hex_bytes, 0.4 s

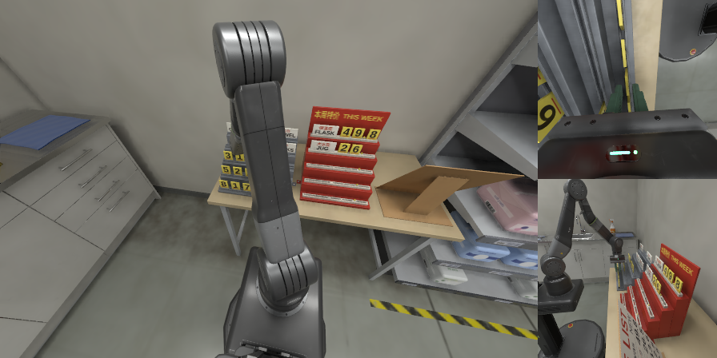R -44 608 551, 0 100 0, -17 0 -99, 18. Base. Camera 702, 0 73 69, 100 0 0

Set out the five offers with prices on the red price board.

7F97FD959815804800FFF800800800
